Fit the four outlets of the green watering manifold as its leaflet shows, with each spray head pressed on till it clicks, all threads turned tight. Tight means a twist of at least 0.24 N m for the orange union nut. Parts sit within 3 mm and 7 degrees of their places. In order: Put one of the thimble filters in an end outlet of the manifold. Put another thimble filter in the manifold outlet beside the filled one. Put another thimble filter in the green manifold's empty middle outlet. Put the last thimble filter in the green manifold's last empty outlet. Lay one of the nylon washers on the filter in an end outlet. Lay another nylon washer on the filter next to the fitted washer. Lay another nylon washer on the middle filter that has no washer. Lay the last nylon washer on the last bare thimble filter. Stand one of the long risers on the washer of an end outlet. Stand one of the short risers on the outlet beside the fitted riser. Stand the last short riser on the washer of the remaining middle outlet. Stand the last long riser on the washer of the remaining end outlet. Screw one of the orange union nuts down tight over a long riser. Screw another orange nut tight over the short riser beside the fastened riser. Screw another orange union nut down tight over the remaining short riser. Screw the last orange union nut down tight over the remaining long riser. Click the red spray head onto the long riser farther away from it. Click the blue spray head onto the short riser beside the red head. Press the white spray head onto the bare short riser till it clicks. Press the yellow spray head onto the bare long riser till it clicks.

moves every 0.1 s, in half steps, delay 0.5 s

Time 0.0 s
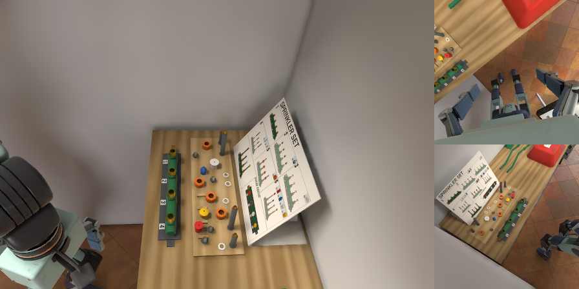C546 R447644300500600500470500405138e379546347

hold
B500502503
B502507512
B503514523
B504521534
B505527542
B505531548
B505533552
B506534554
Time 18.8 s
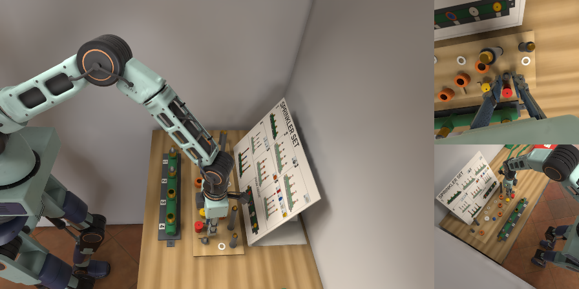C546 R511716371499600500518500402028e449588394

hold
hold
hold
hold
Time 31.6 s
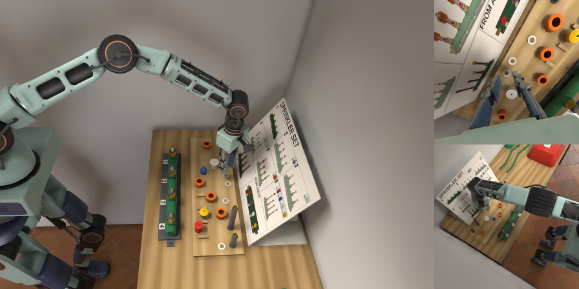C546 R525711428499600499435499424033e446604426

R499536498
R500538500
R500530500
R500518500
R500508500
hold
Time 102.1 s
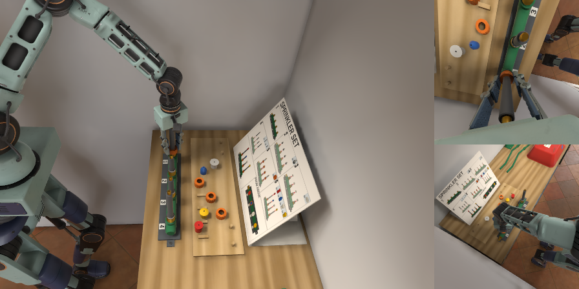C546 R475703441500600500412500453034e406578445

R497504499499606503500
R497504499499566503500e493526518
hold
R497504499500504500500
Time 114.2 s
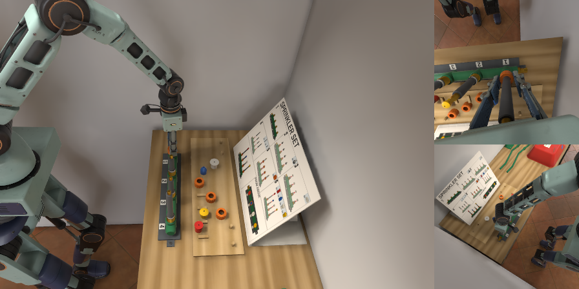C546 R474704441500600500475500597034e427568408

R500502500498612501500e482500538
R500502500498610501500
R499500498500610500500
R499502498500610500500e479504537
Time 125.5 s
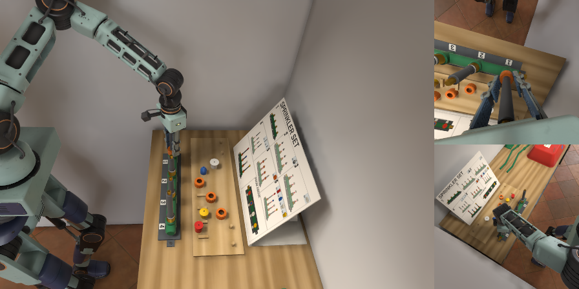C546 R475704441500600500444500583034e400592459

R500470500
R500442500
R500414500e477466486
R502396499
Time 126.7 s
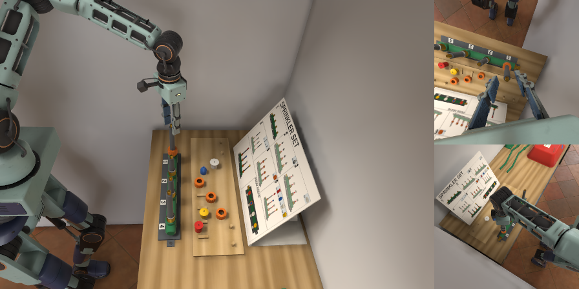C546 R475669440500600500436500577045e392576450

R534552468500400500500
R534562468502398499500e554508474
R536568467502400499500e555514476
R534574468501400497500e559518475
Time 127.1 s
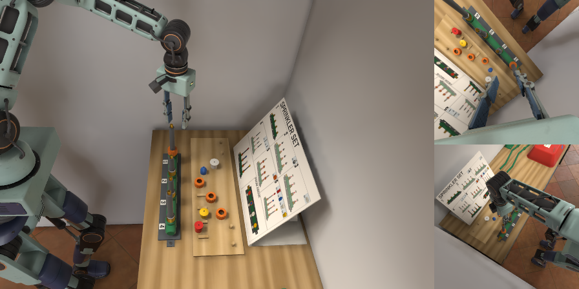C546 R481665435499600500405499531045e396571444

R536580467501398497500e562522473
R534586468502400499500
R534590468502400499500
R529584472501414497500
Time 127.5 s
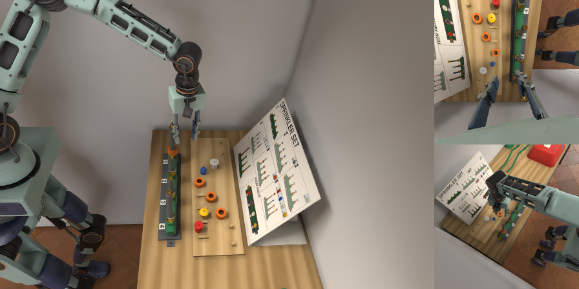C546 R489679427498600500414499449045e411572435

R522568480501436497500
R512548488500460500500
R506528493500482500500
R501516497
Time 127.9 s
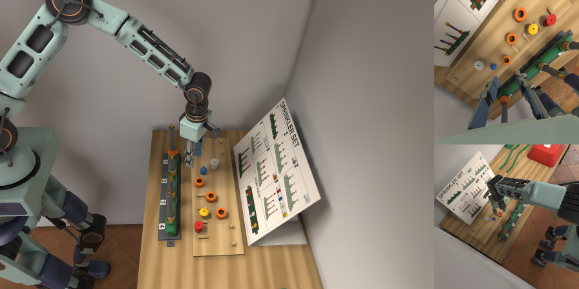C546 R496696420498600500465499406045e422576431

R500508500
R498504501499500498500
hold
R500500500
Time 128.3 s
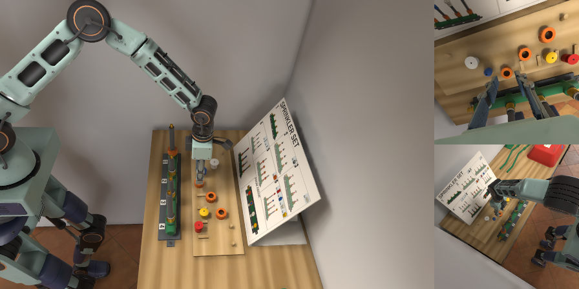C546 R500709416498600500506500400045e433583425

hold
hold
R500510500
R503520501
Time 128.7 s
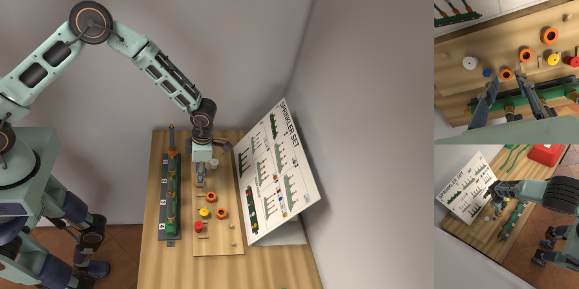C546 R500711416499600500507500400045e434584425

R503526501
R500526500e511516504
R500520500e507512506
R500512500e505508502
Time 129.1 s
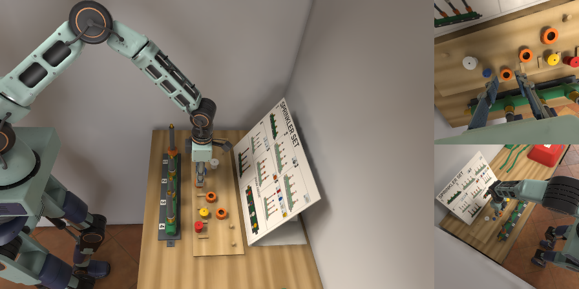C546 R500711416500600499507500400045e434584425

R500506500e502504499
Re502502499
R500500500
R500500500500500500460
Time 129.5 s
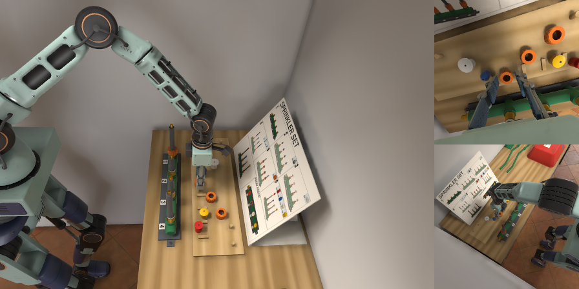C546 R500716416499600499507499400045e436587426

R500502500500500500460
R500500500500500500460
R500500500500500500461
hold
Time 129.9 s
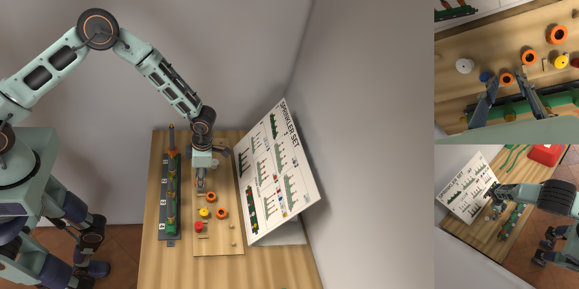C546 R501717416499600499507499400045e437588426

hold
hold
hold
R500480500
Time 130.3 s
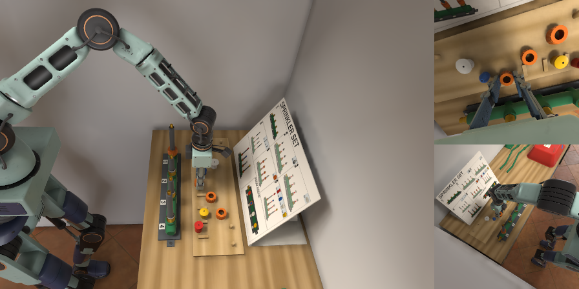C546 R501718416499600499507499400034e437588426

R498456501500496500500
R492428501500478500500
R485410500501454502500e462442482
R478408501501430502500
R472418501501412502500
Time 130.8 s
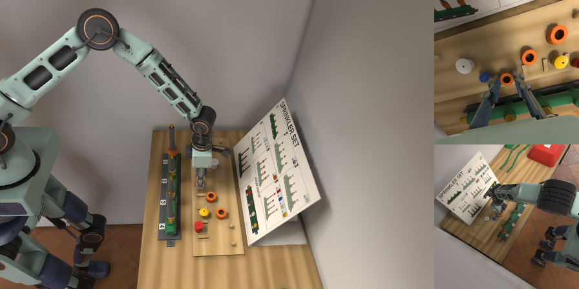C546 R501718416499600499507499400034e437588426

R470430502500404500500
R468440503500402500500
R468450503499400503500
R468456503499402503500e469468468
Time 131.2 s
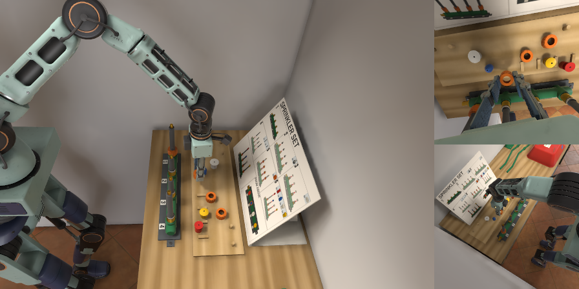C546 R498701416500600500531500405034e428575421

R468462503500402500500e468470472
R469466505500402500500
R469472505500402500500
R470478502501402502500
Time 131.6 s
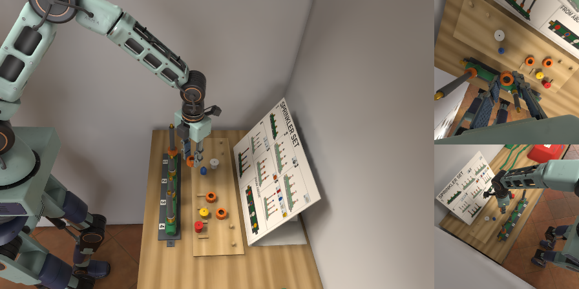C546 R492687417500600500581500442034e422565414

R470486502501402502500
R468496503500404500500
R473516503500414500500
R477536503500430500500
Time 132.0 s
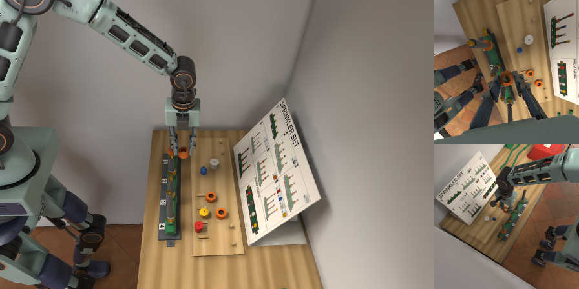C546 R485679418500600500599500513034e414558407

R487550501501458502500
R496552500e523516514
R498540501
R501522502
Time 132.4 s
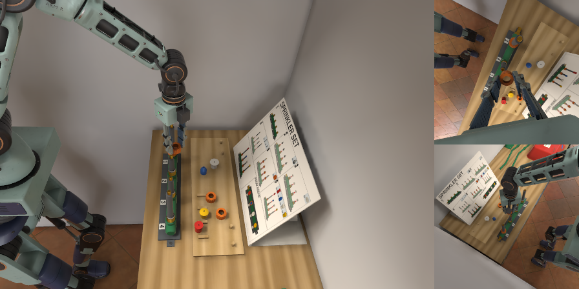C546 R479676418500600500565500576034e410554400

R500510500
R500506500
hold
hold
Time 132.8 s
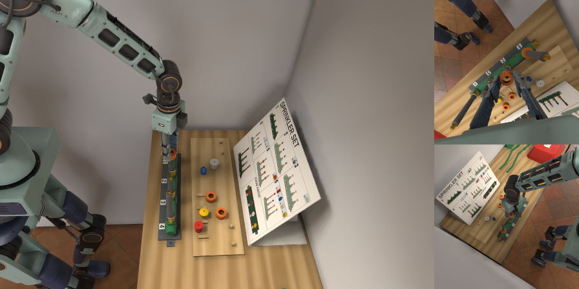C546 R476685418499600500535500594034e414556401

hold
R500504500
R500510500
R500512500
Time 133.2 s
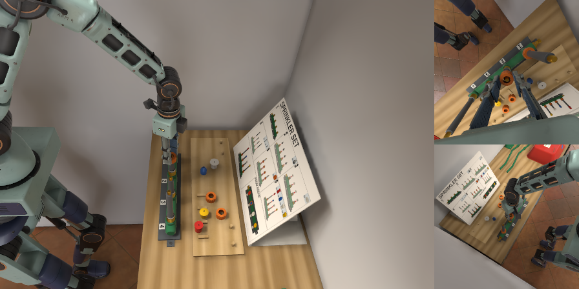C546 R476688419499600500536500593034e415558402

R500512500
R500508500499498498500
hold
R500498500500500500500
hold
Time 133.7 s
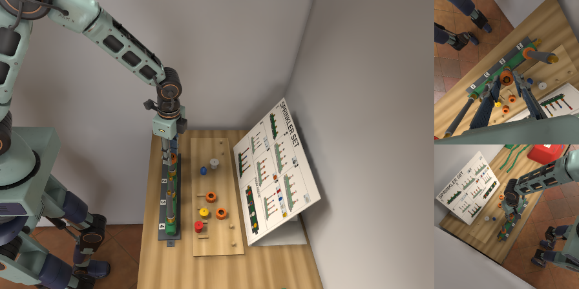C546 R476690419499600500536500593034e416558402

hold
R500520500
R500540500
R503548501
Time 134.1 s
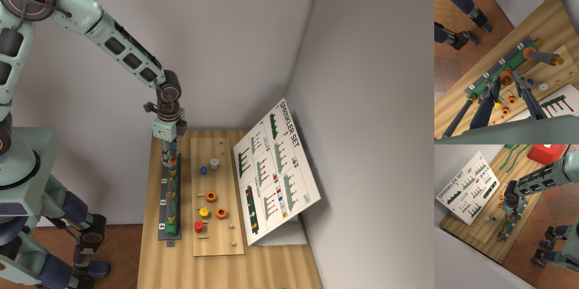C546 R476691419500600500535500594034e417559402

R501540502
R500532500
R499522498500508500500
R500512500500546500500
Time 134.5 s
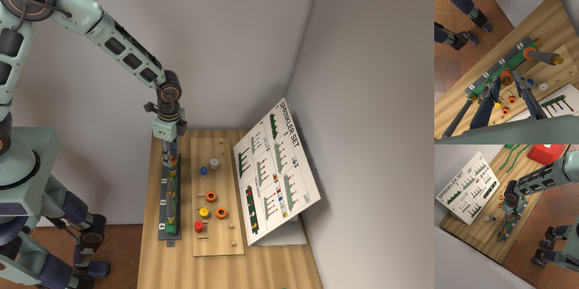C546 R476692419499600500535500594034e418559402

R500504500499588498500
R500504500500610500500e489506540
R500504500500612500500
R499504498498612501500
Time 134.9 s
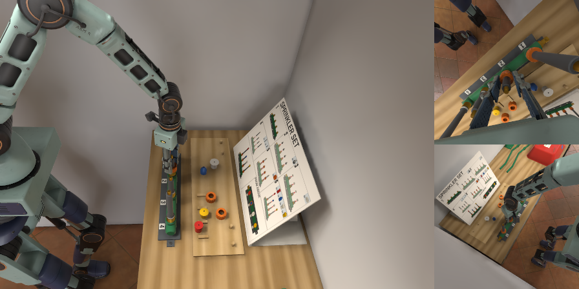C546 R476702419499600500535501594034e423563404

R499504498498612501500
R499504498498614501500
R497504499498612501500e487514547
R497504499498614501500
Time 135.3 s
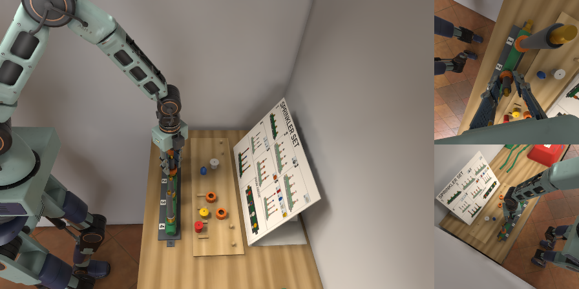C546 R476703419499600500579500561034e422564409

R497504499498614501500
R497504499499612503500
R497504499499612503500e489522546
R497504499499612503500
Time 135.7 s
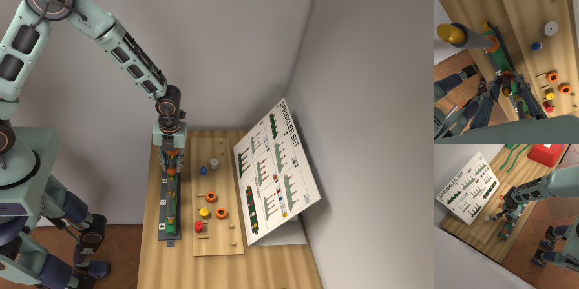C546 R476703419500600501598500481034e420566416

R496504500499614503500
R496504500498614501500e487526545
R496504500498614501500
R496504500499612503500e489530544
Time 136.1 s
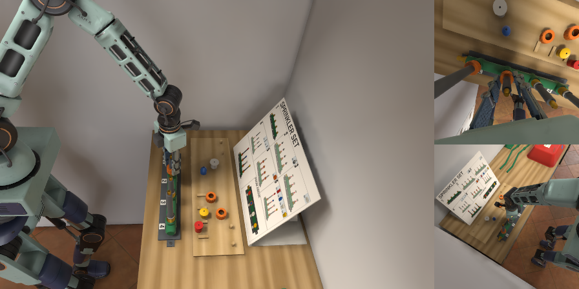C546 R476703419500600500551500414034e417568425

R496504500501612502500
R496504500498612501500
R496504502498614501500e488538542
R496504502498614501500
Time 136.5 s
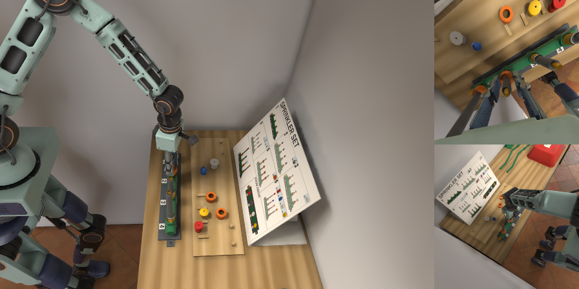C546 R476703419500600500469500405034e414573434

R496504502499612503500e491538539
R498504501501612502500
R498504501498612501500
R498504501498612501500e491540530
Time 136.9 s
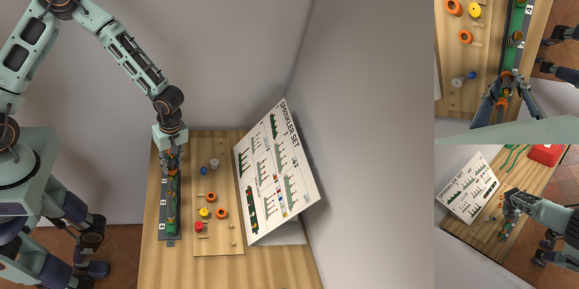C546 R476703419500600500408500460034e412578442

R498504501500614500500
R498504501498614501500e494538527
R497504499499604503500
R497504499500566500500
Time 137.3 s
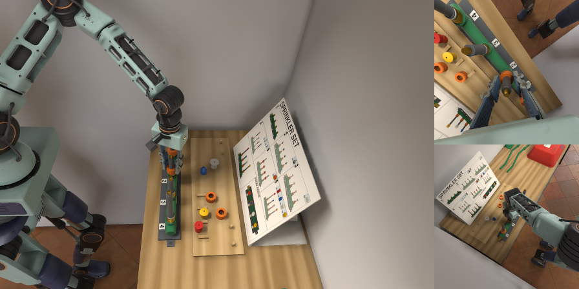C546 R476703419500600500410500543034e409585450

hold
hold
hold
R497502499499500503512
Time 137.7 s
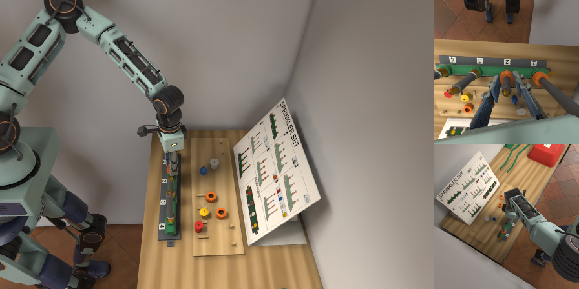C546 R476703419500600500472500596034e407593456

R497502499499492503500e501506502
R500500500500452500500
R500498500502412499500e504476485
R500498500502392499500
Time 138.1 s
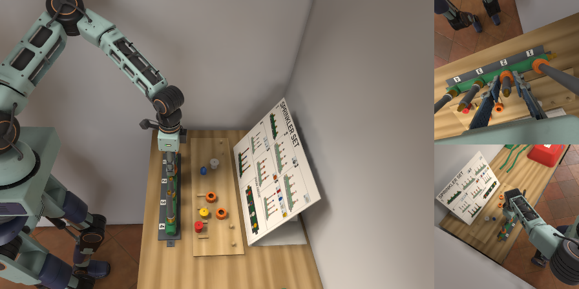C546 R476703419500600500501500600034e407595457

R500500500500388500500
R501500502500388500500e509470475
R500500500500388500500
R500500500500388500500
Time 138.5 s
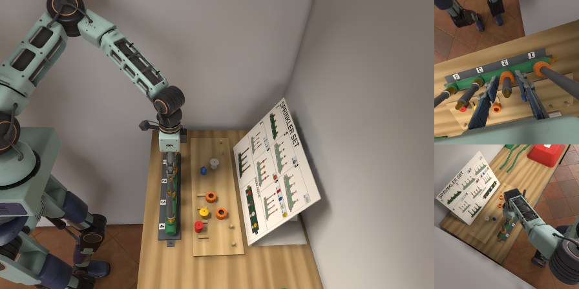C546 R476703419499600500486500599046e407594457

R500500500501388502500e511470469
R500500500501388502500
R500500500500388500500e510472467
R500498500502388499500
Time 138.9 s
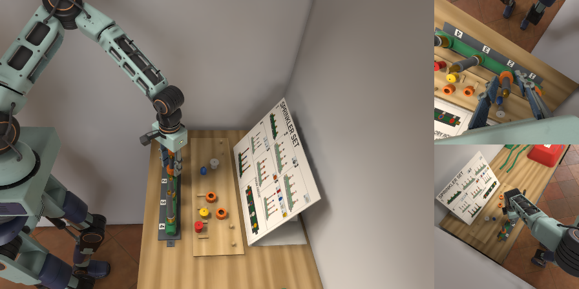C546 R476703419500600500418500557046e409587452

R500498500502388499500
R502500499500390500500e513476464
R500500500500388500500
R501500502500388500500
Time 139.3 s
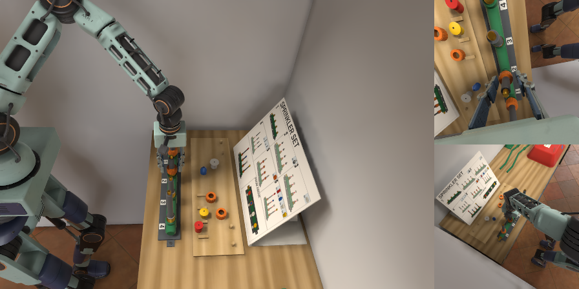C546 R476703419499600500406499465046e412579443

R500498500501388502500e513480464
R500500500501388502500
R500500500500388500500
R500500500502388499500e510484463
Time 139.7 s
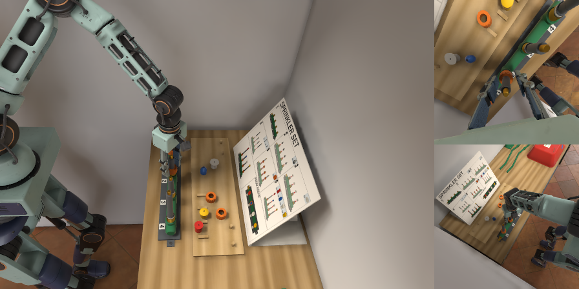C546 R476703419500600500463499407046e414573434

R500500500502390499500
R500500500500390500500
R502498499500388500500
R500498500500388500500
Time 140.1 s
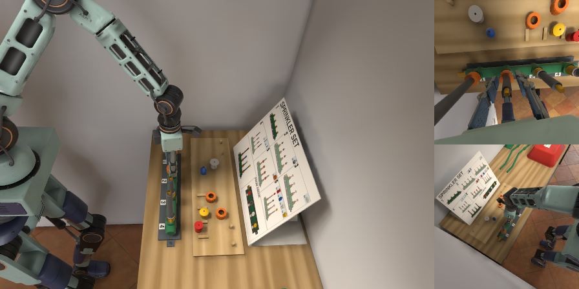C546 R476703419499600500536500407046e417570428

R500500500500388500500e510494467
R500500500500390500500
R500500500500388500500
R500500500501388502500
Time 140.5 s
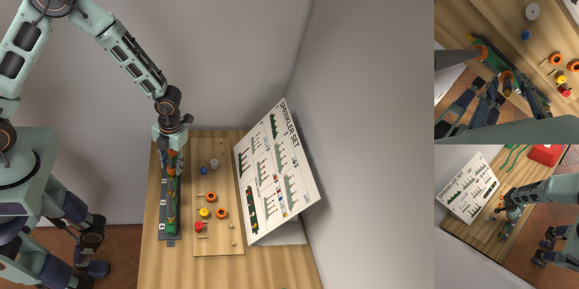C546 R476703419500600500594500465046e419566419

R500500500501396502500e513498468
R500500500502436499500
R498500501502478499500
R500500500
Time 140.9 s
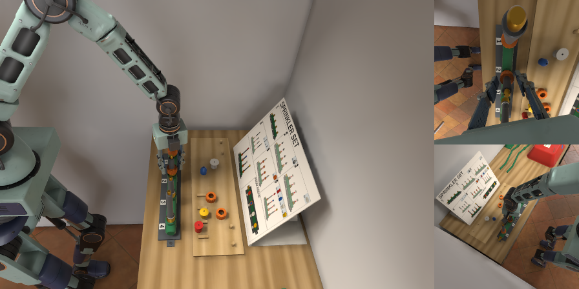C546 R476703419500600499588501548046e422565411

hold
R500500500500502500460
R500500500500500500460
R500500500500500500460
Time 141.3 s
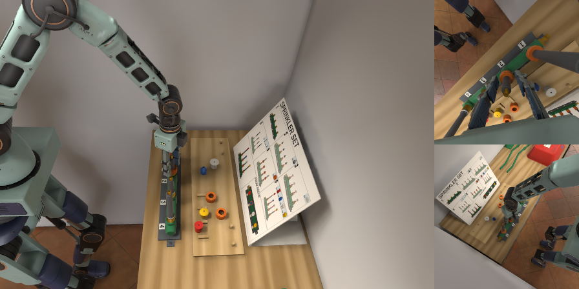C546 R476703419499600500536501593046e424564405

R500500500500500500461
hold
hold
R500500500500508500500
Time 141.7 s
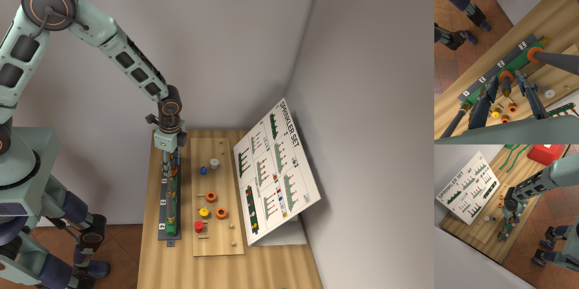C546 R476703419499600500535500594043e424564405

R500500500500548500500
R500502500498590501500
R500502500498608501500e489504540
R500502500500612500500
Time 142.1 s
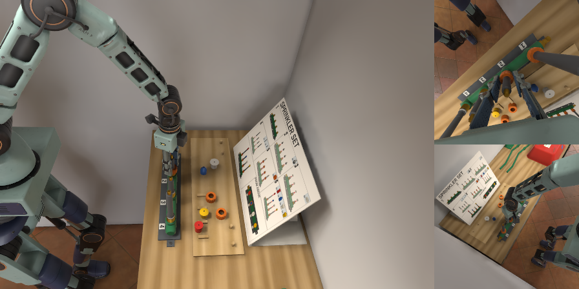C546 R476703419499600500535500594034e424564405

R499502498498612501500
R499502498498612501500e486510543
R499502498498610501500
R499502498498610501500
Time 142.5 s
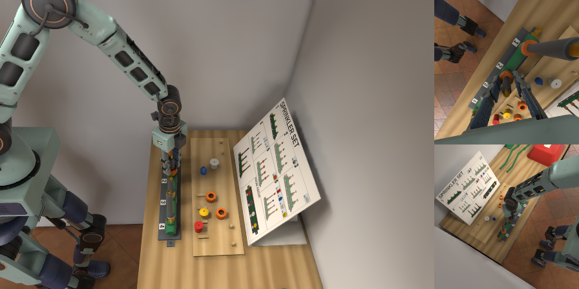C546 R476703419499600500565500576034e423564407

R499502498498612501500
R497502499499614503500e487516545
R497502499499612503500
R497502499499612503500
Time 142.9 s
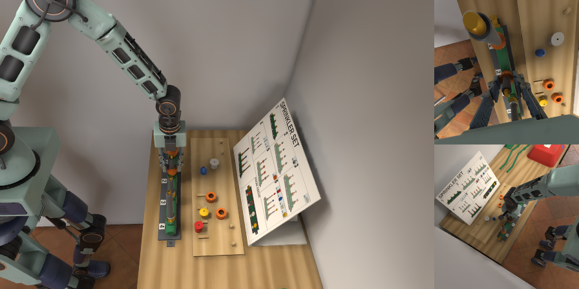C546 R476703419500600500600500501034e420565416

R497502499500610500500e488520542
R497502499500612500500
R497502499499612503500
R497502499499612503500
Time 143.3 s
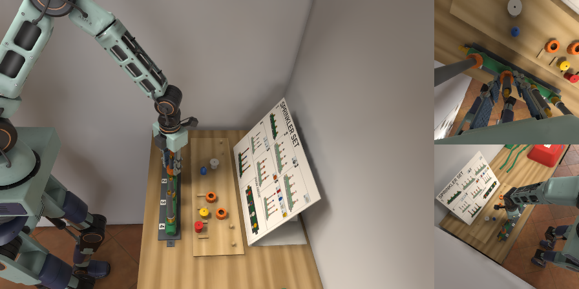C546 R476703419500600500567500426034e418568424

R496502500500610500500e486528543
R496502502498610501500
R496502502498612501500
R496502502498612501500
